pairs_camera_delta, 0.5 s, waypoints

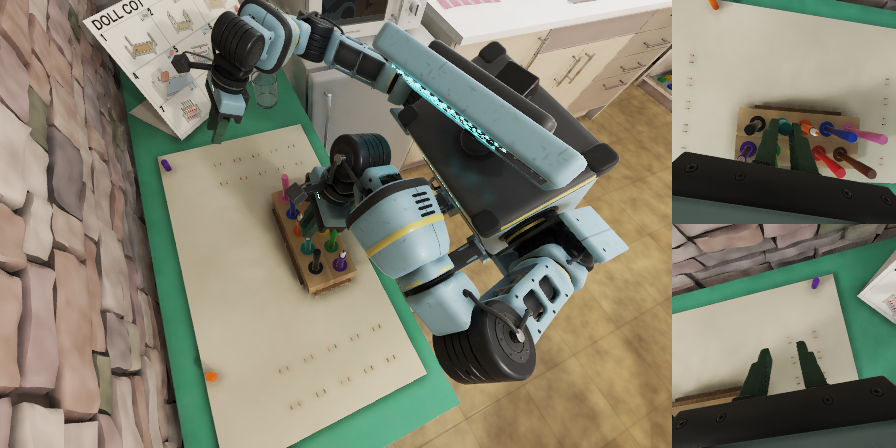R -271 -207 686, -47 57 68, -40 -82 41, 33. L -58 6 615, -45 52 73, -28 -86 44, 15. Base. Camera 719, 10 -48 -87

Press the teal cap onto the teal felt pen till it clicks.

R: position x=-129 y=+18 z=+72 rotation rx=-0.8 ry=-1.7 rz=+0.9 | L: position x=+7 y=-5 z=+7 rotation rx=+0.1 ry=+0.2 rz=-0.3 grip=-15 | base forward=+0 left=+0 turn_left=+0.0
